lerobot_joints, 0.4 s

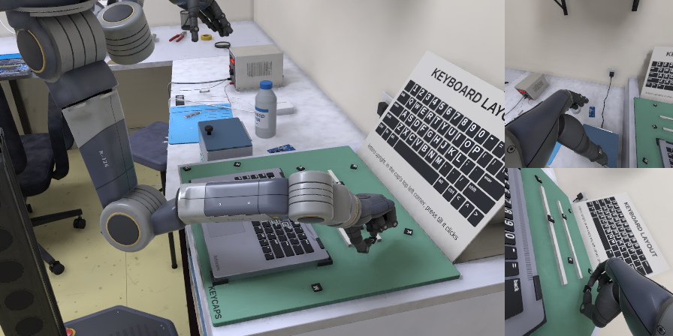R joints 61 26 -23 78 51 -66 -78, 527 -465 40, 36 -21 -91, 84 49 23, 4, tips 18 33 106, 18 59 108, 6 44 65, -10 41 58, -21 41 52. L joints -62 84 71 127 -54 -95 -20, 452 137 283, 16 -48 -86, -91 -41 6, 96, tips 15 12 123, 21 -106 124, 4 -106 125, -13 -107 122, -28 -104 102. Torso joints 663. Base. Camera 46 -962 607, 36 77 -53, 90 -43 0
{"right_j1.pos": 60.7, "right_j2.pos": 26.1, "right_j3.pos": -22.8, "right_j4.pos": 78.2, "right_j5.pos": 50.7, "right_j6.pos": -65.7, "right_j7.pos": -77.9, "right_grip.pos": 4, "right_thumb_x.pos": 17.8, "right_thumb_y.pos": 32.8, "right_thumb_z.pos": 106.4, "right_index_x.pos": 18.3, "right_index_y.pos": 59.0, "right_index_z.pos": 108.4, "right_middle_x.pos": 6.2, "right_middle_y.pos": 44.5, "right_middle_z.pos": 64.6, "right_ring_x.pos": -10.3, "right_ring_y.pos": 41.5, "right_ring_z.pos": 58.0, "right_little_x.pos": -21.4, "right_little_y.pos": 41.2, "right_little_z.pos": 52.3, "left_j1.pos": -62.2, "left_j2.pos": 83.8, "left_j3.pos": 70.6, "left_j4.pos": 126.6, "left_j5.pos": -54.3, "left_j6.pos": -94.6, "left_j7.pos": -20.0, "left_grip.pos": 100, "left_thumb_x.pos": 15.0, "left_thumb_y.pos": 12.0, "left_thumb_z.pos": 123.1, "left_index_x.pos": 21.1, "left_index_y.pos": -105.6, "left_index_z.pos": 124.2, "left_middle_x.pos": 4.0, "left_middle_y.pos": -106.2, "left_middle_z.pos": 125.3, "left_ring_x.pos": -12.6, "left_ring_y.pos": -106.9, "left_ring_z.pos": 121.5, "left_little_x.pos": -28.2, "left_little_y.pos": -104.4, "left_little_z.pos": 102.2, "t1.pos": 662.9, "forward.pos": 0.0, "left.pos": 0.0, "turn_left.pos": 0.0}

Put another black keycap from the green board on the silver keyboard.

{"right_j1.pos": 62.9, "right_j2.pos": 28.4, "right_j3.pos": -26.2, "right_j4.pos": 78.4, "right_j5.pos": 53.9, "right_j6.pos": -76.2, "right_j7.pos": -91.2, "right_grip.pos": 0, "right_thumb_x.pos": 17.7, "right_thumb_y.pos": 35.7, "right_thumb_z.pos": 104.4, "right_index_x.pos": 19.2, "right_index_y.pos": 54.0, "right_index_z.pos": 106.0, "right_middle_x.pos": 6.3, "right_middle_y.pos": 44.6, "right_middle_z.pos": 64.6, "right_ring_x.pos": -9.5, "right_ring_y.pos": 41.0, "right_ring_z.pos": 58.6, "right_little_x.pos": -20.6, "right_little_y.pos": 40.5, "right_little_z.pos": 52.8, "left_j1.pos": -62.3, "left_j2.pos": 83.7, "left_j3.pos": 70.7, "left_j4.pos": 126.7, "left_j5.pos": -54.2, "left_j6.pos": -94.5, "left_j7.pos": -20.0, "left_grip.pos": 100, "left_thumb_x.pos": 15.0, "left_thumb_y.pos": 11.9, "left_thumb_z.pos": 123.1, "left_index_x.pos": 21.1, "left_index_y.pos": -105.6, "left_index_z.pos": 124.2, "left_middle_x.pos": 4.0, "left_middle_y.pos": -106.2, "left_middle_z.pos": 125.3, "left_ring_x.pos": -12.6, "left_ring_y.pos": -106.9, "left_ring_z.pos": 121.5, "left_little_x.pos": -28.2, "left_little_y.pos": -104.3, "left_little_z.pos": 102.2, "t1.pos": 663.3, "forward.pos": 0.1, "left.pos": 0.0, "turn_left.pos": 0.0}
